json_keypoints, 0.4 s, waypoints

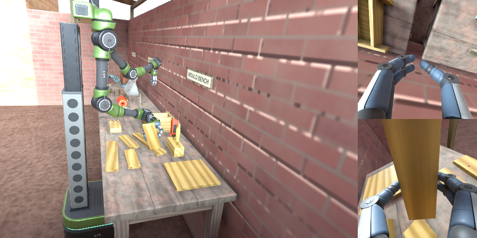R 362 -341 158, -27 -87 -41, -90 37 -20, 68, tips 0 -41 145, 12 44 146, -12 44 146. L 586 594 333, 0 -1 -100, -18 98 -1, 9, tips 0 13 145, 12 -12 147, -12 -12 146. Base. Camera 13 -1671 745, 35 88 -31, 94 -34 8
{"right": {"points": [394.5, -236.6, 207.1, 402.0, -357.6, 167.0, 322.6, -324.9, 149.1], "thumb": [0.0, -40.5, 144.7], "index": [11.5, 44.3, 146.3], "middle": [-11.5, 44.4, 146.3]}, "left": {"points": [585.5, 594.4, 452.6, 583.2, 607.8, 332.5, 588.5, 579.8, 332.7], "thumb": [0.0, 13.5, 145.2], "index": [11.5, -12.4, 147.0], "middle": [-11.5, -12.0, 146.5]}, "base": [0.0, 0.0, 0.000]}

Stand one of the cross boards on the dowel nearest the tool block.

{"right": {"points": [390.2, -157.1, 196.0, 433.7, -273.6, 179.6, 361.2, -277.0, 173.7], "thumb": [0.0, -4.3, 134.0], "index": [11.5, 11.3, 140.3], "middle": [-11.5, 12.5, 140.4]}, "left": {"points": [585.5, 594.4, 452.6, 583.1, 608.3, 332.5, 588.5, 579.7, 332.6], "thumb": [0.0, 14.2, 145.9], "index": [11.5, -11.9, 146.9], "middle": [-11.5, -11.5, 146.4]}, "base": [0.0, 0.1, 0.000]}
